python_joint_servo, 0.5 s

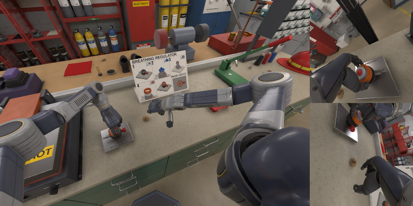R joints 56 87 -120 98 54 -21 2, 528 -209 67, 33 -20 -92, 53 85 1, 36, tips 15 12 125, 15 81 125, 6 44 74, -10 40 66, -21 39 60. L joints 4 78 -95 37 116 -100 -128, 497 46 81, 0 0 -100, 95 33 0, 52, tips 14 -12 124, 24 -80 126, 6 -79 125, -10 -43 56, -22 -42 50. Torso joints 672. Base. Head -22 47. Camera 109 -33 653, 63 -25 -73, -38 -93 0
right.servo_j([0.980, 1.523, -2.092, 1.712, 0.948, -0.364, 0.035])
right.gripper.move(0.036)
right.move_thumb(0.015, 0.012, 0.125)
right.move_index(0.015, 0.081, 0.125)
right.move_middle(0.006, 0.044, 0.074)
right.move_ring(-0.010, 0.040, 0.066)
right.move_little(-0.021, 0.039, 0.060)
left.servo_j([0.069, 1.366, -1.662, 0.639, 2.029, -1.753, -2.235])
left.gripper.move(0.052)
left.move_thumb(0.014, -0.012, 0.124)
left.move_index(0.024, -0.080, 0.126)
left.move_middle(0.006, -0.079, 0.125)
left.move_ring(-0.010, -0.043, 0.056)
left.move_little(-0.022, -0.042, 0.050)
torso.move(0.672)
base.move(0.000, 0.000, 0.000)
head.move(-0.385, 0.822)

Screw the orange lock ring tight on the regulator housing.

right.servo_j([0.979, 1.522, -2.091, 1.713, 0.948, -0.365, 0.035])
right.move_thumb(0.016, 0.012, 0.125)
right.move_little(-0.021, 0.039, 0.059)
left.servo_j([-0.008, 1.372, -1.674, 0.559, 1.976, -1.838, -2.413])
left.gripper.move(0.037)
left.move_thumb(0.016, -0.031, 0.122)
left.move_index(0.023, -0.068, 0.124)
left.move_middle(0.006, -0.069, 0.123)
left.move_ring(-0.011, -0.042, 0.056)
left.move_little(-0.021, -0.041, 0.051)
